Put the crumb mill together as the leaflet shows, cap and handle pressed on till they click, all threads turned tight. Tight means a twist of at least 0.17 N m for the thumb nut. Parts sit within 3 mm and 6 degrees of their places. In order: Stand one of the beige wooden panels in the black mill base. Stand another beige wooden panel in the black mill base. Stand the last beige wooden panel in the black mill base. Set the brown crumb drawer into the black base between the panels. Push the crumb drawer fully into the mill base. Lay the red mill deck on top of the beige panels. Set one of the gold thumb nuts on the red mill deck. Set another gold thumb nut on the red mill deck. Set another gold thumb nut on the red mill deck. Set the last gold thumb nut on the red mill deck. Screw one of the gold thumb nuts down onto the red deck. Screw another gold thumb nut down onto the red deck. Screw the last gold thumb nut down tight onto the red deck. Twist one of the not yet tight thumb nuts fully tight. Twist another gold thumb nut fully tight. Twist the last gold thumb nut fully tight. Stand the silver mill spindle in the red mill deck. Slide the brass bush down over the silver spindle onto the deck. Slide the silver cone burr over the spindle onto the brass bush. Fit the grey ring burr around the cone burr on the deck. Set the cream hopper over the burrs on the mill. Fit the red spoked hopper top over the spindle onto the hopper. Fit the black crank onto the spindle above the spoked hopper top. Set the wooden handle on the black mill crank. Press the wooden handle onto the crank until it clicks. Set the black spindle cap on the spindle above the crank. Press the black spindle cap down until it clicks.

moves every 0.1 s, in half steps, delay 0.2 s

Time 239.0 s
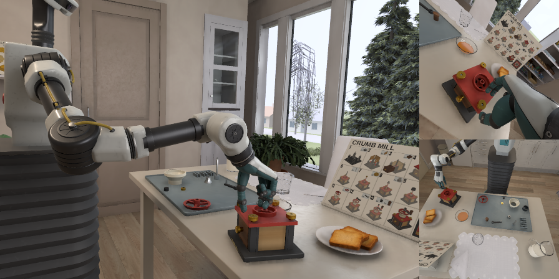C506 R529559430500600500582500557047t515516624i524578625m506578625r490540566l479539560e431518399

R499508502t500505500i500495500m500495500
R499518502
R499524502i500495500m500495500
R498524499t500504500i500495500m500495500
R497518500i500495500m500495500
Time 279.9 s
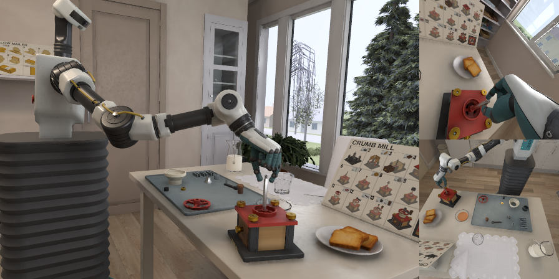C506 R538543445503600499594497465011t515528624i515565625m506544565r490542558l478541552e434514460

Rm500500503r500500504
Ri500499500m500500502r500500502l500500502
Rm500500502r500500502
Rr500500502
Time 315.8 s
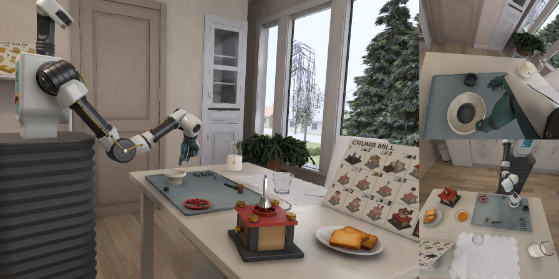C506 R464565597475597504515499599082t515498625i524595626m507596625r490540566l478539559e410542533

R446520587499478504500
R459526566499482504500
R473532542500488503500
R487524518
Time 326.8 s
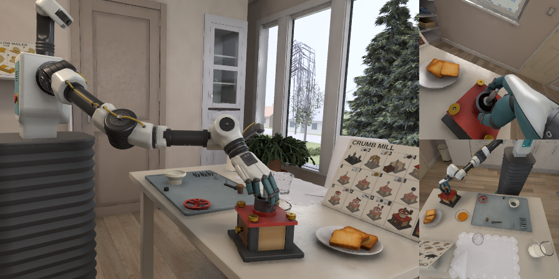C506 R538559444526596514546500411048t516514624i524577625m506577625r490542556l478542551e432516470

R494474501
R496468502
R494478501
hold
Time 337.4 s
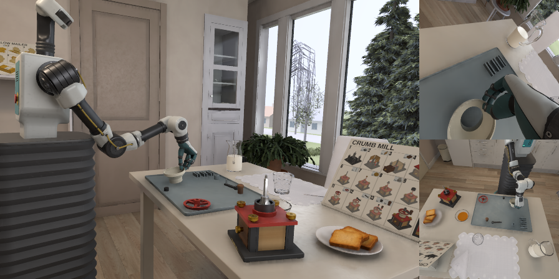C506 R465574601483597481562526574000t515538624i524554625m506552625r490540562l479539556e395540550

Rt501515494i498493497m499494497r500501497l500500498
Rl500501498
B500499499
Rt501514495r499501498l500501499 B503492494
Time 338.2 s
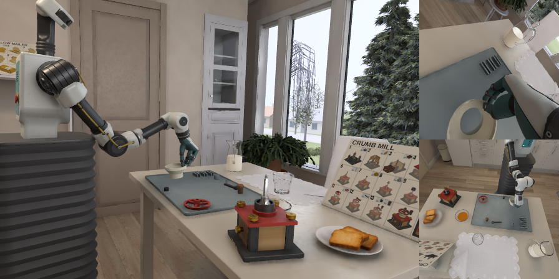C506 R468570597483597480564526572000t515539624i523553625m506552625r490541557l479540552e399540547

B517451464
B514460470
B510471478
B505486490
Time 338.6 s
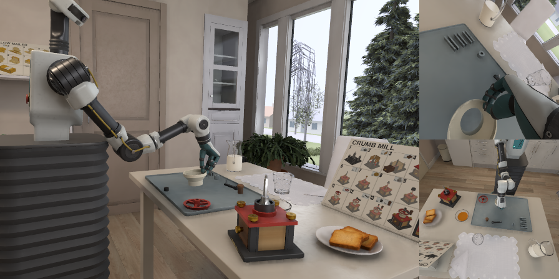C506 R495571568480597483571526565000t515539624i523553625m506552625r490543556l478541551e419540528

hold
hold
hold
hold
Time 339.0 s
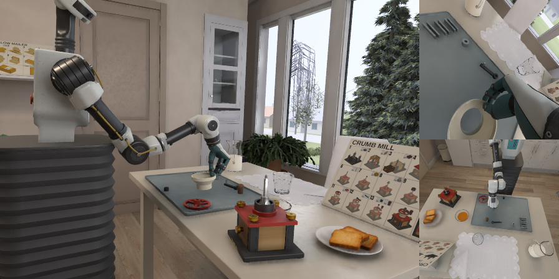C506 R502571558480597484574526562000t515539624i523553625m506552625r490543556l478541551e425540521

hold
hold
hold
hold
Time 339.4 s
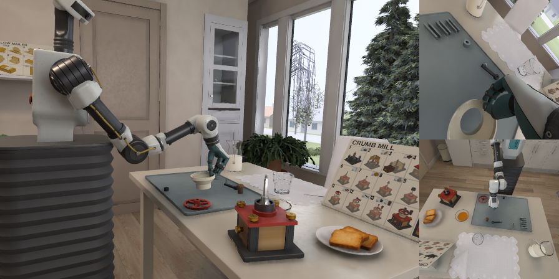C506 R502571559480597484574526562000t515539624i523553625m506552625r490543556l478541551e425540521

hold
hold
R509486477
R519474452
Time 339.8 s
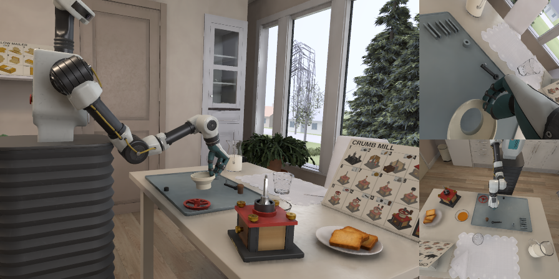C506 R502571559480597484574526562000t515539624i523553625m506552625r490543556l478541551e425540521

R528460429
R531454417
R536450410502498501500
R536452410
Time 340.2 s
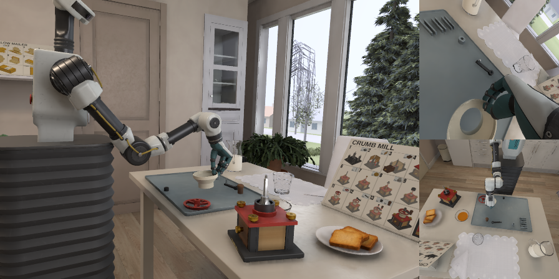C506 R506567550480597484574526562000t515539624i523553625m506552625r490543556l478541551e430541515

R537450409
R534452409500500500500
R534452409
R536450410500498500500
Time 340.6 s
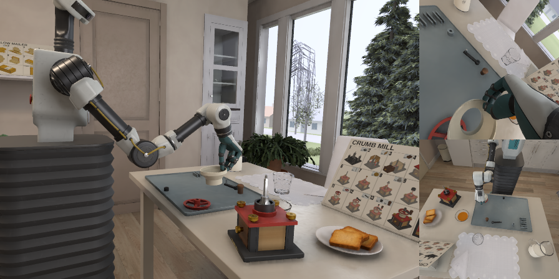C506 R514557531480597484573525563000t515539624i523553625m506552625r490543556l478541551e440540500

R536450410
R536452410
R536452410503500500500
R536450410
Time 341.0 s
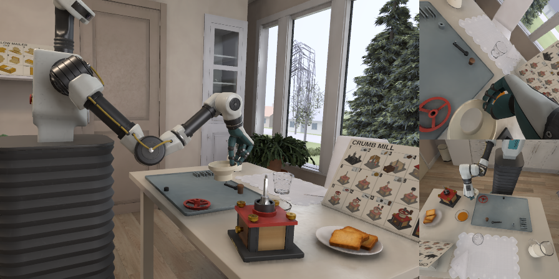C506 R522548511480597484573525564000t515539624i523553625m506552625r490543556l478541551e450534483

R534450409
R534450409500498500500
R536452410
R536452410
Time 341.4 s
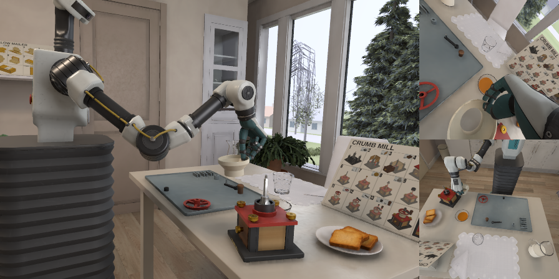C506 R530538492480597486573524565000t515539624i523553625m506552625r490543556l478541551e456525467

R536452410t500514495i499494498
R534452409
R534458409501498498500
R533470411
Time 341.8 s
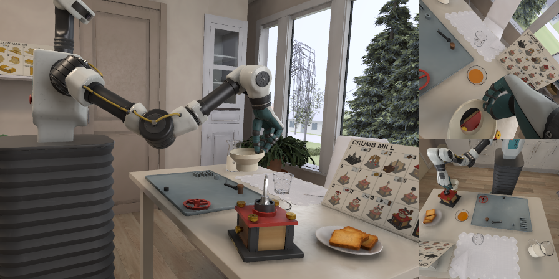C506 R538529473480597486572524565000t515539624i523553625m506552625r490543556l478541551e462513459

R526508428
R515546454
R506572477
R500580493
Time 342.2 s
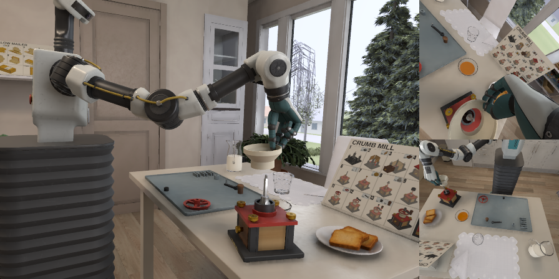C506 R546525455481597487571523566000t515539624i523553625m506552625r490543556l478541551e467500457

R496570502
R493554503
R493528503500500500500
hold
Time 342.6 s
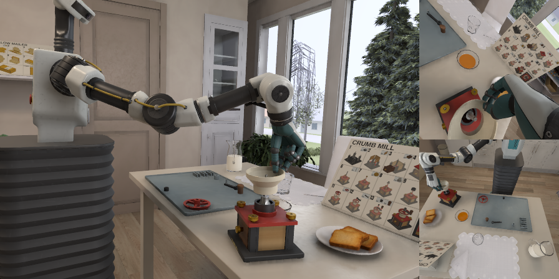C506 R547541451481597486571523566000t515539624i523553625m506552625r490543556l478541551e465504456

R496496502
hold
hold
hold
hold
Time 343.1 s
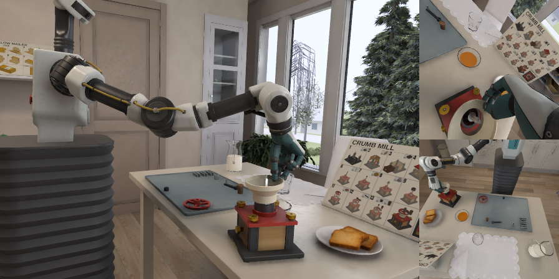C506 R547546452481597487571523566000t515539624i523553625m506552625r490543556l478541551e464506456

R493492503
hold
hold
hold
R493500503
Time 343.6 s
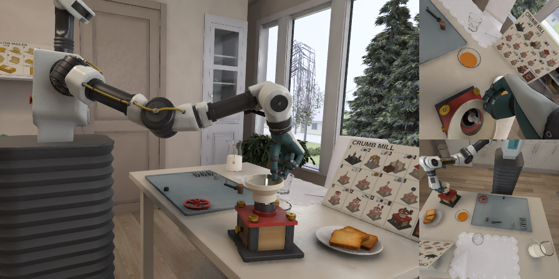C506 R547545452481597487571523566000t515539624i523553625m506552625r490543556l478541551e464506456

R493506503501500498500
R493506503
R494502501
hold
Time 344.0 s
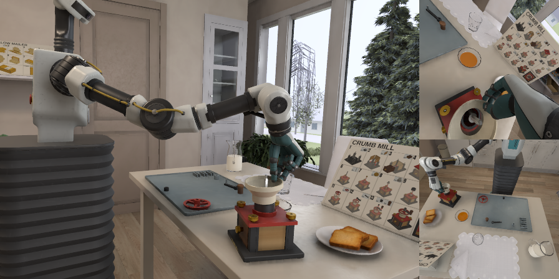C506 R547547452481597487571522566000t515539624i523553625m506552625r490543556l478541551e463507455

R496496502
R498496503
R499496504
R498496506
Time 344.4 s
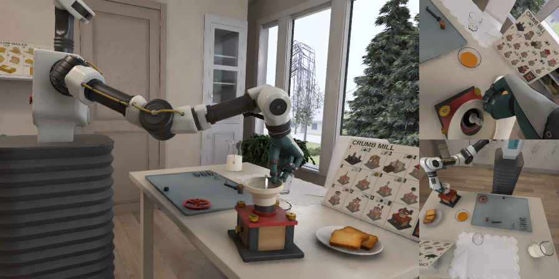C506 R547547452481597487572522566000t515539624i523553625m506552625r490543556l478541551e463508455

hold
R496500502
R494504501
R494502501
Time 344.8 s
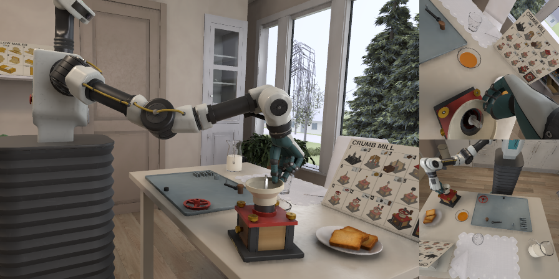C506 R548548453481597487572522566000t515539624i523553625m506552625r490543556l478541551e464507456

hold
hold
R497502500498500503500
R498508503494500505500
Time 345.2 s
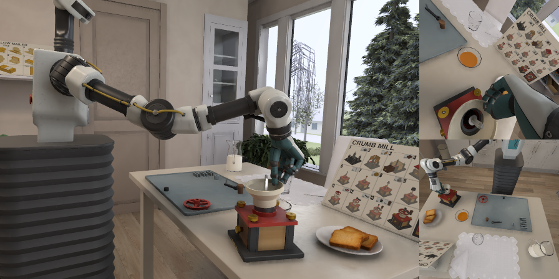C506 R548549453481597487571522566000t515539624i523553625m506552625r490543556l478541551e464507456

R500512507494500505500
R501512506493500507500
R500512503493502507500
R498510506494500505500
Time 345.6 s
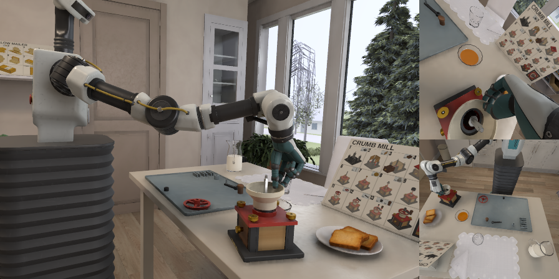C506 R548552453478596484571527565000t515539624i523553625m506552625r490543556l478541551e466505460

R494504505495498504500e516444523
hold
hold
hold
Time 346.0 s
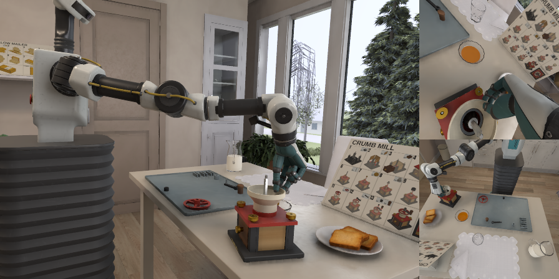C506 R549554453474595481569532564000t515539624i524553625m506552625r490543556l478541551e470493467

hold
Rt499511496i499496498m500496498
R490492503t500504499i500498500m500499500
Rt500499500i500501500m500501500
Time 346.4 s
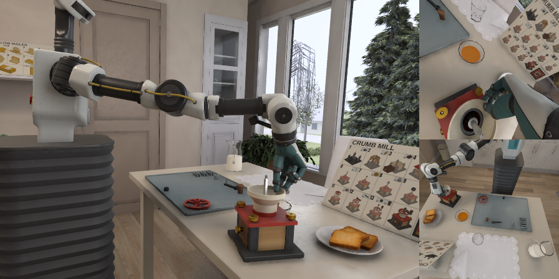C506 R549554453474595480569532564000t515539624i524553625m506552625r490543556l478541551e471492468

R492490501t500497500i500503500m500503500
R492476501t500495500i500506500m500505500e494516491
R492464501t500490500i500513500m500513500r500498504l500500503e494520488
R490472503t500492500i500509500m500510500l500499503e496512492
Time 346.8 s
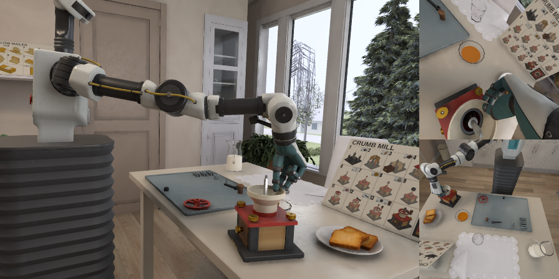C506 R549553453474595480569533564003t515536624i524555625m506554625r490543556l478541551e471492468

R492486501t500496500r500498507l501498506e498496496
Rr500500504l500499504
Rr500500504l500500503
Rr500500502l500500502
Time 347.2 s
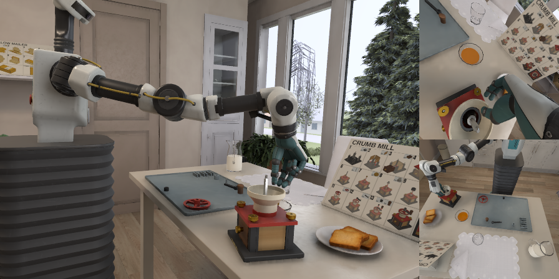C506 R549549453474595480569532564021t515528624i524565625m506565625r490541561l478540555e470496466

Rr500500502
R492496501r500500502
R490496503l501500501
Rr500499501
hold
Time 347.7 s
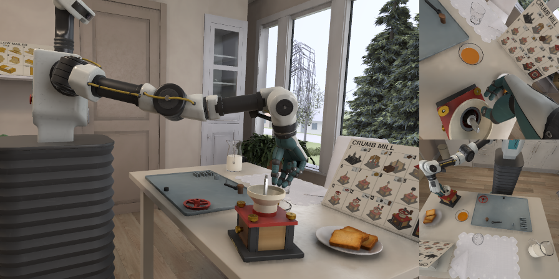C506 R549549453474595480569533564021t515529624i524565625m506565625r490541565l478540558e470495466

Rl500499501
hold
R493490510500498497500t500488500i500512500m500512500
R494482525500494493500t500486500i500513500m500514500
R493494549498488489500
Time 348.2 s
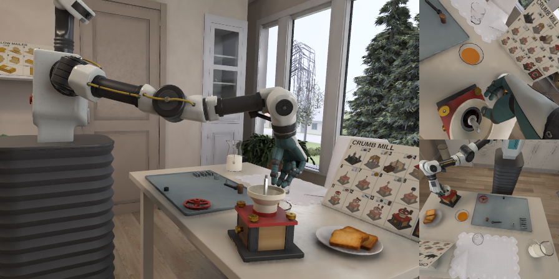C506 R549549453474594480569533564021t515529624i524565625m506565625r490540566l479539560e469496466

R490516574499480484500i500505500
R480536588501476484500
R466540594503474485500
R451536590505474489500
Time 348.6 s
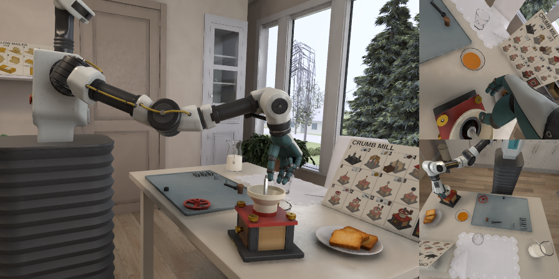C506 R549549463483596477566528570047t515516624i524578625m506578625r490540566l479539560e465509465

R440530585507476490500
R432528579509476494500
R426526575510478497500
R420524569511478498500
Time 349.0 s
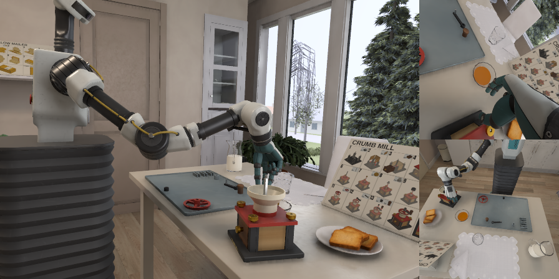C506 R540558482496598478554520582048t515515624i524579625m506579625r490540566l479539560e455526463

R416524564510478500500
R412522560510480500500
R409520556512480501500
R408520551512480504500
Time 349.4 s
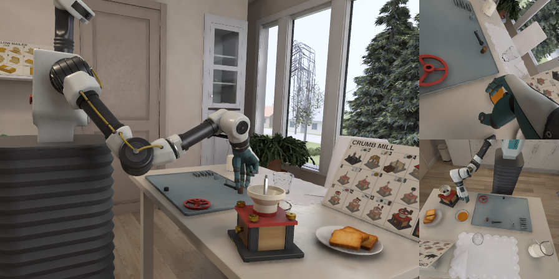C506 R524564496502599485540514591048t515515624i524579625m506579625r490540566l479539560e444537459

R406520547512482504500
R403520544512482504500
R404518543510482502500
R419522536509486504500
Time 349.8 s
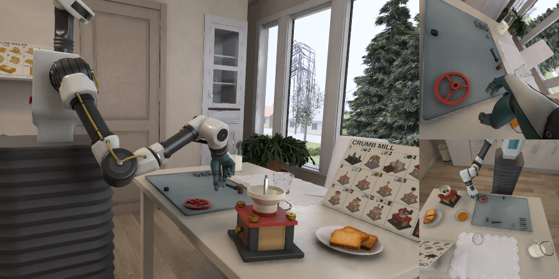C506 R505569508502600493527506596048t515515624i524579625m506579625r490540566l479539560e432544455

R443530526507490505500
R467530516503494502500
hold
hold
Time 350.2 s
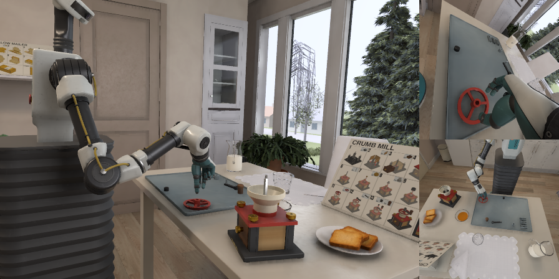C506 R489575515500600500516500599048t515515624i524579625m506579625r490540566l479539560e421550455

R500498500
hold
hold
hold
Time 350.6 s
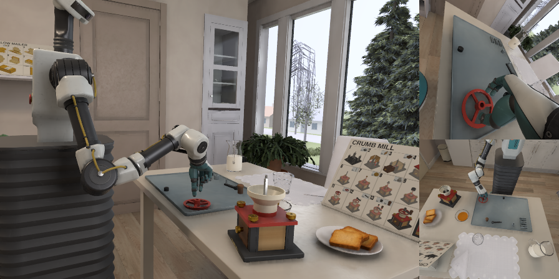C506 R487577516500600500515500599048t515515624i524579625m506579625r490540566l479539560e419551455

R502498501
R504498501
hold
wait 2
R497510500500498500500t500507500i500495500m500495500
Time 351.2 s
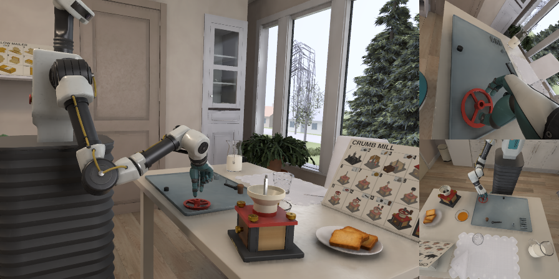C506 R488577516500600500515500599048t515515624i524579625m506579625r490540566l479539560e420551456

R497522500
R496532502i500495500m500495500
R496532502t500504500i500495500m500495500
R497526500t500504500i500495500m500495500
R499516502i500495500m500495500
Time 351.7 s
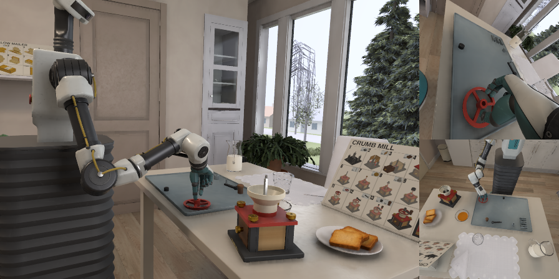C506 R488582516500600500515500599038t515521624i524574625m506574625r490540566l479539560e418552457

Rt500504500i500495500m500495500
Rt500504500i500495500m500495500
Rt500504500i500495500m500495500
Rt500505500i500495500m500495500
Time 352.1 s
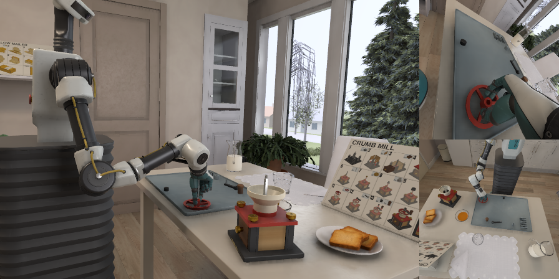C506 R488586516500600500515500599028t515525624i524568625m506568625r490540566l479539560e417552458

Rt500505500i500495500m500495500
Rt500505500i500495500m500498500
Rt500502499i500499499
Rt500507497i499497498m500496498r500500499l500501499
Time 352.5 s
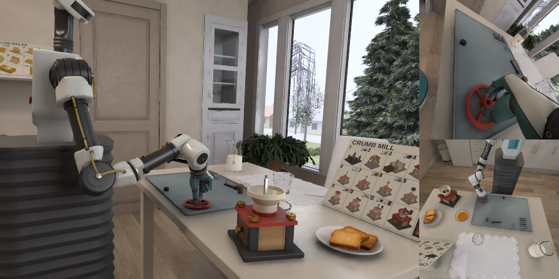C506 R488586516500600500515500599019t515529625i524563626m506563626r490540566l479539560e417552458

R498496499t501513496i499494498m500493497r500500497l501500497
R498480499t501516495i499492498m500492496
R499462502r500500497l501501497
R498454503r500500497l501500497
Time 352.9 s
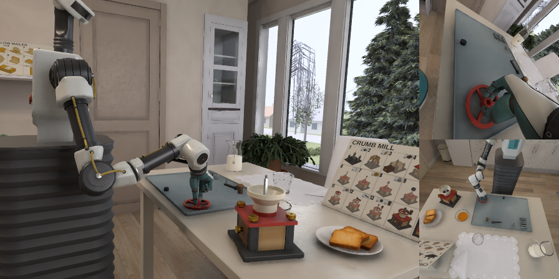C506 R487586516500600500515500599016t515530624i524561625m506562625r490540564l479539558e417552458

R499458502
R499472502r500500497l500500498
R499488502
Rr500501497l500500498
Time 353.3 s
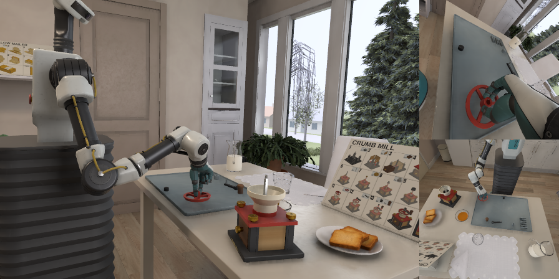C506 R488578516500600500515500599015t516531624i524560625m507562625r490540561l480539555e419551456

hold
R500494497l500501498
R511482481r499501498
R526468462500502500500
R540454443
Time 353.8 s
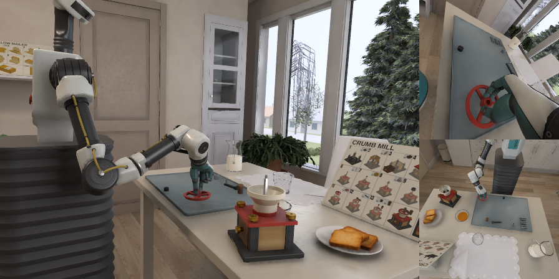C506 R488577516500600500515500599015t516531624i524560625m507562625r491541558l479539552e420550455

R549444430502504501500i498493498r500502499l500501499
R554438423502504501500
R553440425500504500500
R553440425500504500500
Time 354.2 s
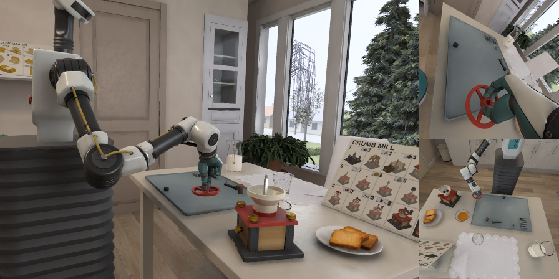C506 R497567502499600501517499599015t516531624i524560625m507562625r490542556l478541551e428539440

R553440425500506500500
R554438423
R553440425500504500500
R554438423500504500500
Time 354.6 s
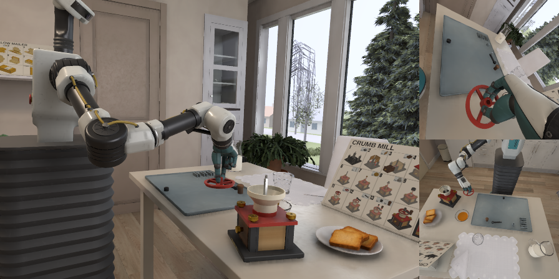C506 R509556486499600501520499598015t516531624i524560625m507562625r490543556l478541551e436520426

R553440425500504500500
R553440425500504500500
R554440423500506500500
R554438423
